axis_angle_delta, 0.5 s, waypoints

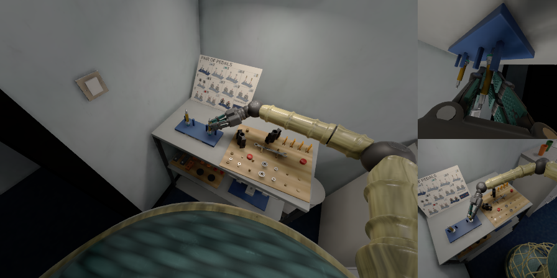R 707 143 95, -30 86 -42, -95 -33 0, 17. Camera 125 19 684, 62 16 -76, 25 -97 0

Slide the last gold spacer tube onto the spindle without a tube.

position: 0.0 0.0 -0.1; rotation: -0.38 0.23 -0.90 0.1; gripper: 3.2
